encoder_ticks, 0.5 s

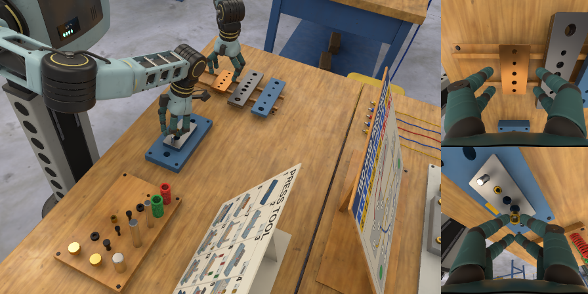R joints 93 12 -108 90 -81 86 -67, 409 -31 76, -14 -19 -97, 80 -60 0, 12, tips 19 -13 131, 19 15 131, -19 8 128, -19 -8 128. L joints 99 71 -116 114 -95 73 43, 418 314 62, 0 0 -100, 100 0 0, 66, tips 19 41 131, 19 -41 132, -19 -41 131, -19 41 130. Torso joints 744. Camera 791 -629 803, -24 62 -74, 90 43 7
3110,2184,821,3070,1126,3023,1283,12,19,-13,131,19,15,131,-19,8,128,-19,-8,128,3170,2860,729,3345,967,2874,2536,66,19,41,131,19,-41,132,-19,-41,131,-19,41,130,744

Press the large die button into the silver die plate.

3099,2181,813,3067,1114,3011,1284,0,19,-8,129,19,5,128,-19,7,128,-19,-7,128,3170,2861,729,3344,968,2874,2535,67,19,41,131,19,-42,132,-19,-42,131,-19,41,130,744
